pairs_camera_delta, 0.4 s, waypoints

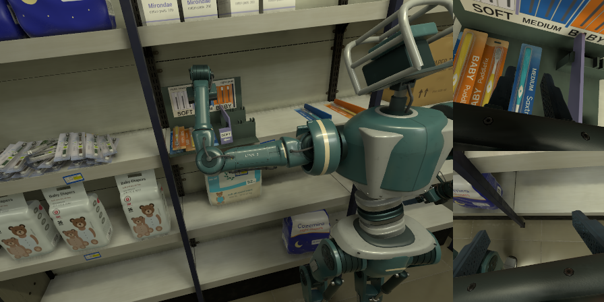R 871 219 1103, -19 40 90, 91 -27 31, 110. L -99 -184 997, -5 36 93, 98 -17 12, 34. Base. Camera 1595, -9 -87 -48

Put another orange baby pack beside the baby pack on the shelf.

R: position x=+0 y=+0 z=+0 | L: position x=-74 y=+35 z=-8 rotation rx=-0.6 ry=-0.1 rz=+0.1 | base forward=+0 left=+0 turn_left=+0.0
